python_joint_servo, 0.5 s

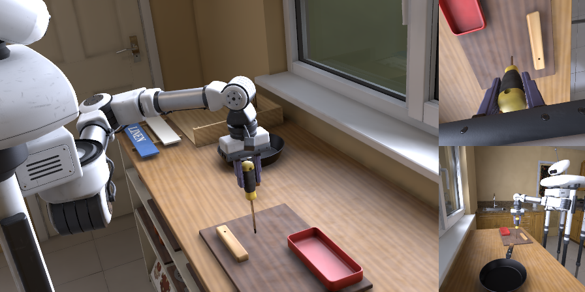R joints -68 97 80 119 80 96 50, 655 62 171, 1 0 -100, -98 19 -1, 33. Torso joints 670. Base. Camera 74 -891 760, 43 81 -40, 85 -52 -12
arm.servo_j([-1.192, 1.690, 1.388, 2.069, 1.388, 1.670, 0.866])
arm.gripper.move(0.033)
torso.move(0.670)
base.move(0.000, 0.000, 0.000)

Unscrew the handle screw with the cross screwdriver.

arm.servo_j([-1.196, 1.709, 1.336, 1.979, 1.348, 1.717, 1.075])
arm.gripper.move(0.023)
